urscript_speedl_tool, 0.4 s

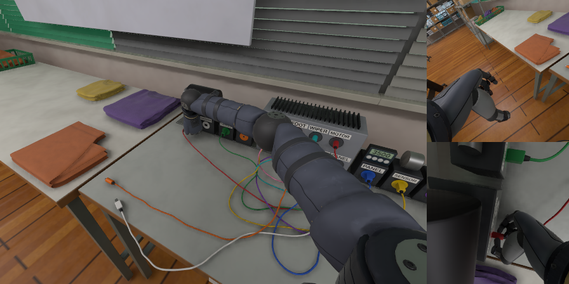R -104 459 730, -41 43 80, 36 89 -29, 5, tips 17 33 106, 18 61 108, 6 44 70, -10 40 62, -21 40 56. L -522 210 43, 16 97 20, 78 1 -63, 51, tips 15 -2 124, 15 -92 125, 6 -43 74, -10 -40 66, -21 -39 59. Base. Head -31 38. Camera 1302, 0 62 79, 100 0 0

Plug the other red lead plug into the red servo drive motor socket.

speedl(in_tool([-0.005, -0.002, 0.002, 0.00, 0.00, 0.00]), a=5) # right
rq_move(229) # right
set_thumb([-0.001, -0.002, -0.002]) # right
set_index([0.000, 0.001, -0.001]) # right
set_middle([0.000, -0.002, 0.008]) # right
set_ring([0.000, 0.002, 0.005]) # right
set_little([0.000, 0.000, 0.008]) # right
speedl(in_tool([-0.002, 0.002, -0.001, 0.00, 0.00, 0.00]), a=5) # left
rq_move(120) # left
set_thumb([0.000, 0.000, 0.000]) # left
set_index([0.000, 0.000, 0.000]) # left
set_middle([0.000, 0.000, 0.000]) # left
set_ring([0.000, 0.000, 0.000]) # left
set_little([0.000, 0.000, 0.000]) # left
set_base([0.000, 0.000, 0.000])
set_head([0.00, 0.00])
